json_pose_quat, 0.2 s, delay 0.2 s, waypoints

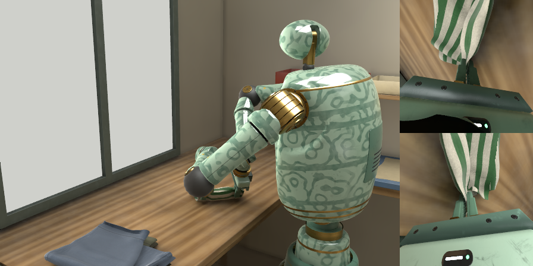R 368 -50 29, 30 -31 -90, 62 -65 44, 5. L 466 45 32, 30 -32 -90, -62 65 -44, 4. Base. Camera -359 1367 685, 52 -82 -25, -84 -53 -1
{"right": {"position": [0.368, -0.050, 0.029], "rotation": [0.206, 0.905, 0.362, 0.085], "gripper": 0.005}, "left": {"position": [0.466, 0.045, 0.032], "rotation": [0.081, -0.364, 0.904, -0.209], "gripper": 0.004}, "base": [0.000, 0.000, 0.000]}

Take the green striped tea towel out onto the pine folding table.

{"right": {"position": [0.368, -0.050, 0.030], "rotation": [0.204, 0.905, 0.364, 0.085], "gripper": 0.007}, "left": {"position": [0.466, 0.044, 0.032], "rotation": [0.079, -0.364, 0.905, -0.207], "gripper": 0.000}}
